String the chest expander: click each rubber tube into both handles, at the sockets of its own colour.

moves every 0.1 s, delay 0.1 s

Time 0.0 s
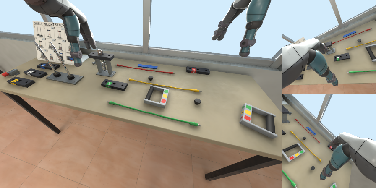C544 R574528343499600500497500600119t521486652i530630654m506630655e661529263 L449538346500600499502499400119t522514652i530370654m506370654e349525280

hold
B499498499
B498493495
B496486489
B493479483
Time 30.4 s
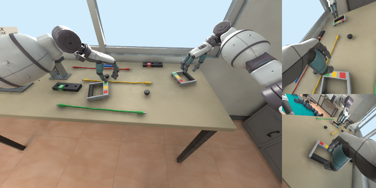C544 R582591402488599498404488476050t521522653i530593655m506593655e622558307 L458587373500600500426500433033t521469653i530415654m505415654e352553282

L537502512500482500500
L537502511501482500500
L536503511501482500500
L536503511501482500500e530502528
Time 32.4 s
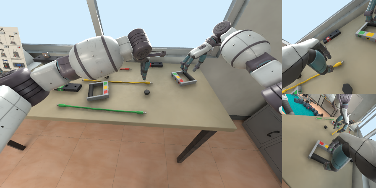C544 R582591402488599498404488476058t521519653i530597655m506597655e622558307 L506592386500600500495500400029t521466653i530416654m506417654e397557318

Rt501488500i500511500m500511500 L515522496500502500500t501496499i500503499
L511523497t501488497i500508498m500505499
L506520499t500504501i500500501m500500501
L502517499m500499500
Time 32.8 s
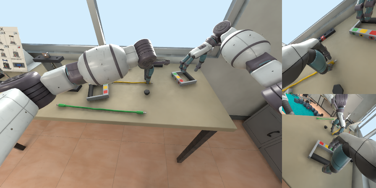C544 R582591402488599498404488476081t521507653i530609655m506609655e622558307 L511600385500600500492500400019t522459652i530421653m506419654e401561318

L500512500
L500506500i500498500
hold
Lt500505501i500497500
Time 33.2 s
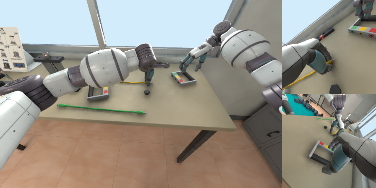C544 R582591403488599498404488476084t522506653i530610655m506610655e622558307 L512603385500600500493500400022t522462653i530420654m506418654e402564318

Lt500506501
Lt500507501
hold
R500501501 Lt500508502i500498501
Lt500508502
Lt500509502
hold
Lt500509501
Lt500503501i500501500m500501500
Lt500497500i500505500m500504500
hold
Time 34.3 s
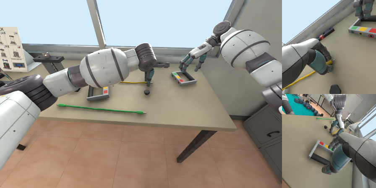C544 R582591403488599498404488476084t522506653i530610655m506610655e622558307 L512603385501600500492500400026t521465653i530419655m506418654e402564318

Lt500496500i500506500m500504500
Lt500495500i500506499m500504500
Li500507499m500504500
Lt500495500i500506500m500504500
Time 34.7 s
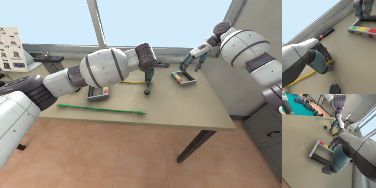C544 R582591403488599498404488476084t522506653i530610655m506610655e622558307 L512603385501600500492500400021t521464653i530423655m506423654e402564318

Lt501494499i500504500m500504500
Lt501493499i500504500m500504500
Li500500499m500505500
Li500503499m500501499
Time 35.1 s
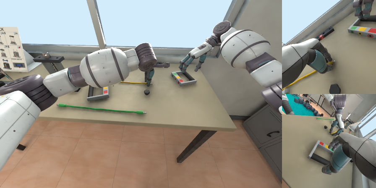C544 R582591403488599498404488476084t522506653i530610655m506610655e622558307 L513603385500600499492499400013t521462654i530429655m506427654e402564318

Lt502482495i500510497m500503498
Lt503472490i499516494m500506496
Lt504468488i499518493m500508496
L499505502m501509496
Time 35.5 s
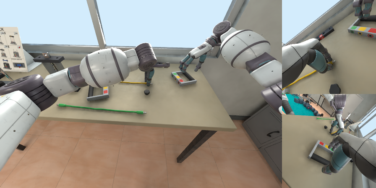C544 R582591403488599498404488476084t522506653i530610655m506610655e622558307 L512603385500600499492499400009t521460653i530431654m506429654e402564318

L499499502
L500491502t504470489i499518492e501492502
L505481504501497500500e507487506
L511473506501493500500e518483511
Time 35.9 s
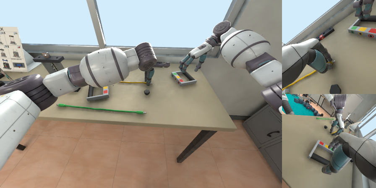C544 R582591403488599498404488476084t522506653i530610655m506610655e622558307 L512603385500600499492499400008t521459653i530431654m506429654e402563318

L523475511500491500500
R501500500 L535479516500489501500
R502501500 L545488516500488501500
R504501498499499500500 L549493511501488500500e559492515
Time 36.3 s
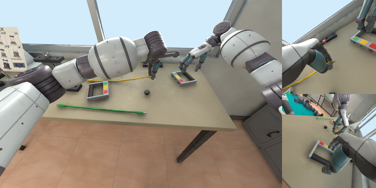C544 R582591403488599498404488476084t522506653i530610655m506610655e623558307 L521592389500600500505500400008t520459653i528431654m506429654e414557324

R505500496 L548500503501489500500e556494511
R504499496 L543504497501490500500
R503500496 L534513496500491500500
R503500497 L524521498500492500500
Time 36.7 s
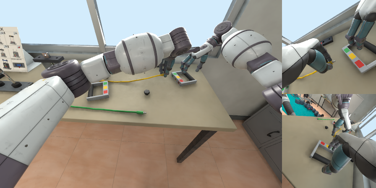C544 R584591401488599497404488475084t522506653i530610655m506610655e623558306 L540591391500600500521500402008t520459653i528431654m506429654e437555328

R503500497 L515525499501494501500
R502500497500499500500 L509523500
R502500497 L505519500e505506499
R503499498 L502514500500500499500
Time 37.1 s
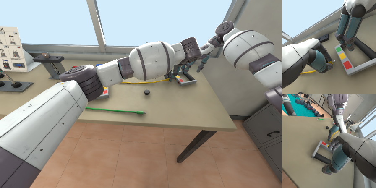C544 R585591400488599497404488474084t522506653i530610655m506610655e625558305 L548600390499600500529500404008t520459653i528431654m506429654e447560327

L501508500
R501500499
hold
hold
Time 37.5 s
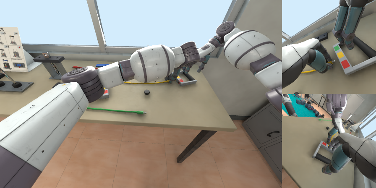C544 R586591399488599497404488474084t522506653i530610655m506610655e625558305 L549603391500600500529500404008t520459653i528431654m506429654e447561328

R494507499e502501498 L502500501
R487512498 L505496502
R483515497 L506496503
R485515497 L505497502
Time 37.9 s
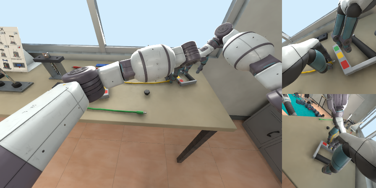C544 R584593399488599497404488474084t522506653i530610655m506610655e626559304 L549603391500600500529500404008t520459653i528431654m506429654e448560328

R490517497 L505499501
R496519499 L505499501500499500500
R500522500
R500528500 L501501502
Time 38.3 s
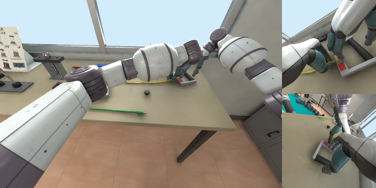C544 R579598398487599497404487474084t522506653i530611655m506610655e625563304 L552602392500600500530500404008t520459653i528431654m506429654e451560328

R500528501
R498527501
Ri501497501
Ri501496501
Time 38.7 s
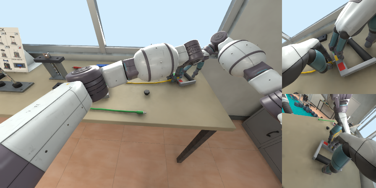C544 R579600399481598495405481474085t522506653i529613654m506610655e624564305 L552602392500600500530500405008t520459653i528431654m506429654e451560328

hold
Ri502495501
Ri502495502m500502500 L500503504
L499504505
Ri502495502 L499504505
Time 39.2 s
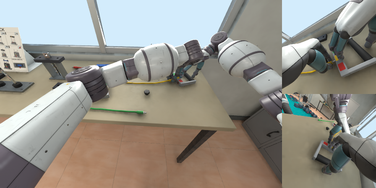C544 R579600398480598495405480474085t522505653i529612654m506609655e624565305 L552602392500600500530500405008t520459653i528431654m506429654e451560328

Ri502495502m500502500
Rm500502500
Ri502494502
Rm500502500
hold
R498524501 L501503503
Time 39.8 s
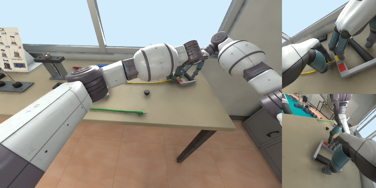C544 R579600399480598495405479475085t522505653i530611655m506610654e624565305 L552602393500600500530500405008t520459653i528431654m506429654e451560328

L502503503500499500500
R497524500503499491500i502494501 L504503503
R497524500m499501500 L506502504
L507502504500498500500
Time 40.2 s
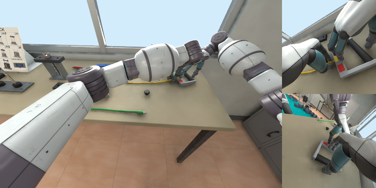C544 R579599398480598495406480474085t522505653i530611655m506611654e624564305 L553602393500600501531500405008t520459653i528431654m506429654e452560328

Ri502493501 L507503504500497500500e510494501
L508503503499497500500e509490501
R497524500 L509502504499498500500e510488502
Ri502494500m500502500 L510503504500498500500e510488502
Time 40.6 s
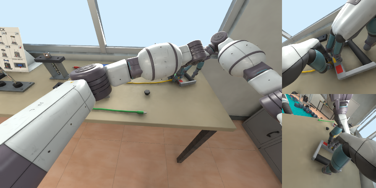C544 R579600399481598495405480474084t522505653i530610655m505610654e624565305 L554602393500600500534500406008t518459653i528431654m506429654e455558329

R497525500 L508503503500498500500
L506502502
hold
Ri501496501m500504501
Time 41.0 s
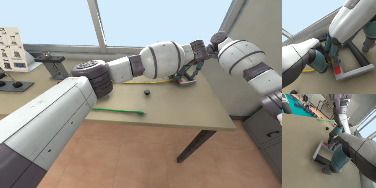C544 R579599398481598496405480474083t522505653i530609654m506608654e624565305 L556602394500600500537501407008t517458653i528431654m506429654e457555329

Rt500501500i501494501m500502501 Lt508473490i501519492m500509496
Rt500502500i500496501m500500501 L503503502500502499500t504487496i501509497m500504498
R497525500t500508501i500494501m500498501 L500503502500506500500t500501500i501500500m501500500
Rt500516500i499489500m500495500 L499503502500506500500i500499500m500499500
Rt500501500i500498501m500500501 Lm500499500
L496506500499502499500t499500500i499500500m500499500
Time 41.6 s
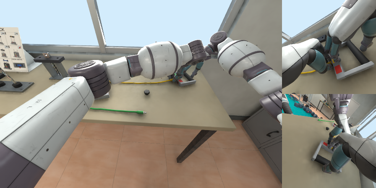C544 R578599398481598495405480474074t522512654i529608654m506606654e624565305 L555602394499600501531501405011t518460653i528429655m507428654e454555329

Rt500495500i501498502 L491509497499504500500t499501500i500499500m500498500
Rm500502500 L489510497499504500500t500505500i500495499m500495500
R497524501t500499500i502496502 L494507499t502505500i501493499m500494500
Lt503505500i502493499
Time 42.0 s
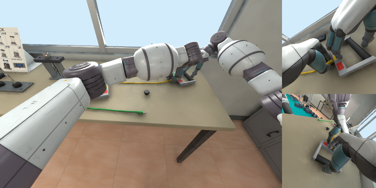C544 R578599398481598495406480474079t522509653i529609654m506606655e624565305 L552603392500600501528501404014t517461653i527426655m506426654e449557329

Ri502496502 Lt503504500i502496500
Lt504503501i502498501
Rm501502500 Lt502497501i501503501m499503501
Lm499504500
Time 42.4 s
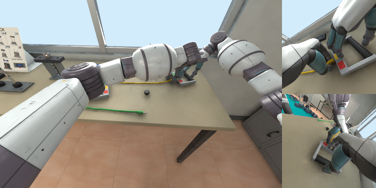C544 R578599398481598495406480474078t521508653i530608655m506607655e624565305 L551604392500600500527500404023t520464652i530420654m506421654e449557329

Lt500496500i500506500m500505500
Lt501494500i500506500m500506500
Lt501494500i500506500m500505500
Ri502497500 Lt501494500i500501500m500505500
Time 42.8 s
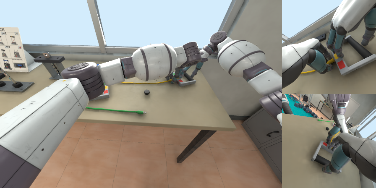C544 R578599398481598495405480474078t521508653i530607655m506607654e624565305 L551603392500600500527500404017t520462653i530424655m506425654e449557329

Rm499501500 Lt500497500i500500499m500506500
Lt500499499
Rm499502500 Lm500506499
Lt501486496i499509497m500505497
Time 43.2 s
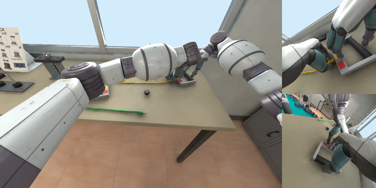C544 R578599398481598496405480474078t521508653i530608654m506607654e624565305 L551603392500600500527500404011t521459654i530425655m506431656e449557329

Lt504466487i499521492m501511494
Lt507449474i499532485m501516490
Ri501496502 L503505503t508446470i499534483m502518490
L505504504t508448471
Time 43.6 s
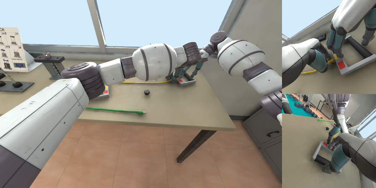C544 R578599398481598495405480474078t521508653i530608654m506607654e624565305 L551603392500600500527500404007t521457653i530427654m505432654e449557329

Rm500503501 L509503505500497501500
R497526501 L514502506499494502500e523493500
R496526500 L517501505499492502500t508447470e527490500
Ri501499501 L519501505500491501500e528488500
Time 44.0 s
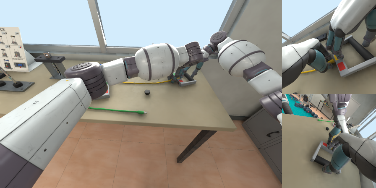C544 R578599398481598495405481474076t521508653i530605655m506605654e625565305 L552604392498600499532500405007t520458653i531430654m512431655e453556329

R496527501i501501501m499506501 L518501503500494500500e523491500
Rt499502500m499509502 L515501502e515494500
Rt499503500i501501500m499511502
Rm499512502 L511502502500501499500
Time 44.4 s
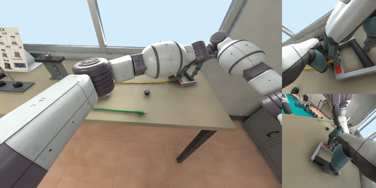C544 R578599398481598496405481474077t522507653i530605655m506602653e625565305 L555603393496600499541500409007t517457653i531430654m512429655e459553329

R497527501t498504500m499513502
Rt498503500i500500501m499508503
R496527501t499502500i500499500m500503502 L514502503500499499500
R495527501t500507500i499495500m500499501 L517502503499496500500e519492499
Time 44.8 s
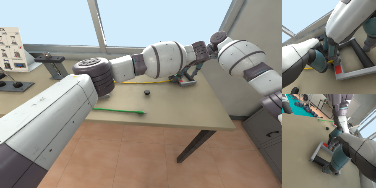C544 R578599398482598496405481474077t522507653i530606655m506603653e625565304 L555603393496600499541501409007t517457653i531430654m512429655e460553329

R495527501t500508500 L520501504499495500500e523488499
R495527501 L521501503500495499500e522488499
Rm500503502 L520501503500496498500e519491498
R494527501 L518501502500498498500t515449472
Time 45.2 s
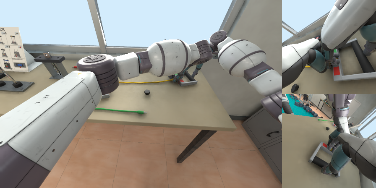C544 R578599398482598496405482474076t523503653i530601654m506597652e625565304 L557603394495600498548501412006t513456652i530431653m513427656e465549329

L517501502500499499500
hold
hold
R494527502 L515501501498503500500
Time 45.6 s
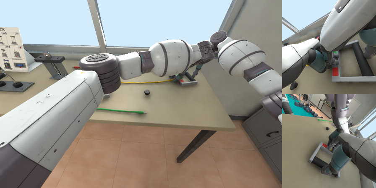C544 R578599398482598496405482474076t524502653i530600654m506596652e625565304 L558604394496600500552502414006t511455651i530431653m513426656e467549329

R498523503t498512501i500502501m500507502 L510501500498509500500
R503518504t498507501i500507501m500511502 L505501499499515500500
R508513505t498502501i500511501m500515502 L500501499499518499500
R509509505t498498500i500509501m500514502 L497501498499518499500
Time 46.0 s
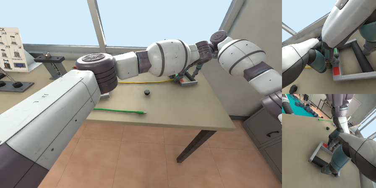C544 R578599398483598496405482474076t524503653i530602654m506598653e625564304 L557603394496600499546501411006t512455652i530431653m513427656e462549329

R506508503i499506500m500513501 L497502498499513499500
R502507502i499502500m500511501
Ri499498500m499509501e503496499
R500506501m499508501
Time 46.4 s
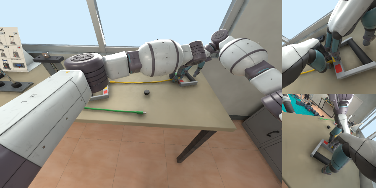C544 R581599398485599496405485473089t522504653i530617654m506610654e625563304 L555603393498600500528501404007t515456652i531429654m513427656e454549329

Ri499495501m499509501
Ri499494501m498509501
R499505501t500502500i500495501m499502501 Lt513449473i498531484m494522489
R500500502t500505500i500492500m499495500 Lt511461482i498522489m494517491
